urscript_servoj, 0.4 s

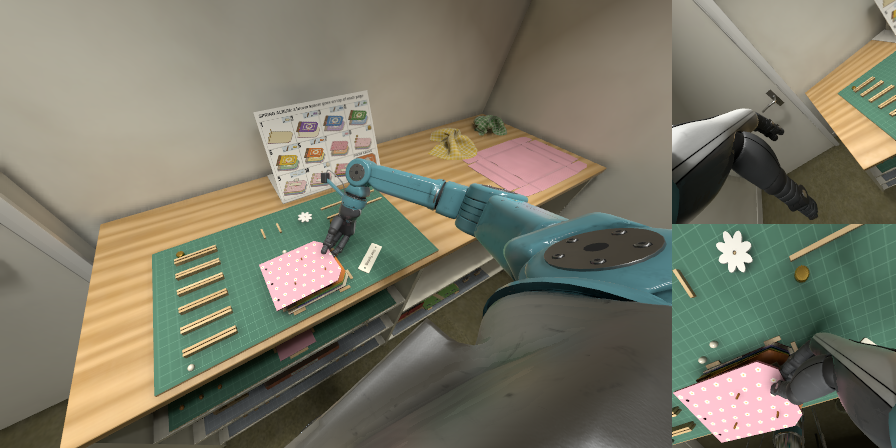R joints 45 50 -47 79 93 -87 93, 441 -255 59, -26 90 -36, 2 -37 -93, 0, tips 15 39 124, 21 51 125, 4 53 125. L joints 33 84 21 121 90 -102 30, 360 417 411, 0 0 -100, -100 0 0, 96, tips 15 12 123, 21 -106 124, 4 -106 125. Torso joints 337. Base. Head -37 47. Camera 121 -47 572, 55 -41 -73, -60 -80 0
servoj([0.7923, 0.8778, -0.8192, 1.3845, 1.6247, -1.5180, 1.6267]) # right
rq_move(255) # right
set_thumb([0.015, 0.039, 0.124]) # right
set_index([0.021, 0.051, 0.125]) # right
set_middle([0.004, 0.053, 0.125]) # right
servoj([0.5693, 1.4630, 0.3651, 2.1151, 1.5752, -1.7828, 0.5162]) # left
rq_move(0) # left
set_thumb([0.015, 0.012, 0.123]) # left
set_index([0.021, -0.106, 0.124]) # left
set_middle([0.004, -0.106, 0.125]) # left
set_torso([0.337])
set_base([0.000, 0.000, 0.0000])
set_head([-0.6441, 0.8213])

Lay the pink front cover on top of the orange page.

servoj([0.7801, 0.8767, -0.7901, 1.3411, 1.6898, -1.5364, 1.5586]) # right
set_thumb([0.021, 0.074, 0.106]) # right
set_index([0.019, 0.027, 0.112]) # right
set_middle([0.005, 0.044, 0.119]) # right
servoj([0.5696, 1.4625, 0.3663, 2.1154, 1.5755, -1.7842, 0.5163]) # left
set_base([0.000, 0.000, 0.0003])
